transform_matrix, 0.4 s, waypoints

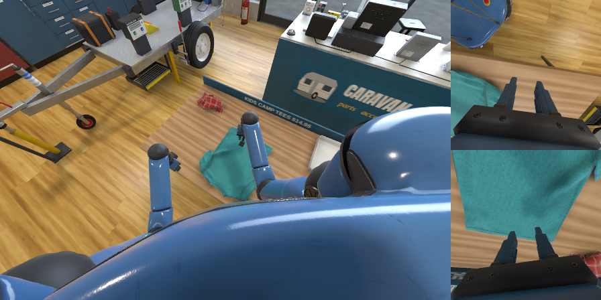R 514 -273 118, 18 -7 -98, 45 89 2, 38. L 462 147 111, 13 -2 -99, 76 64 9, 38. Base. Head -18 62. Camera 92 -20 867, 45 -14 -88, -31 -95 0
right matrix: -0.874 0.450 0.183 0.514 0.445 0.893 -0.071 -0.273 -0.195 0.020 -0.981 0.118; gripper: 0.038
left matrix: -0.637 0.760 0.130 0.462 0.765 0.644 -0.017 0.147 -0.097 0.089 -0.991 0.111; gripper: 0.038
base: 0.000 0.000 0.000
head: -0.312 1.082

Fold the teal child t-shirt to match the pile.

right matrix: -0.667 0.738 0.099 0.654 0.731 0.674 -0.103 -0.262 -0.143 0.003 -0.990 0.124
left matrix: -0.666 0.746 0.011 0.509 0.746 0.666 -0.011 0.003 -0.015 0.001 -1.000 0.123
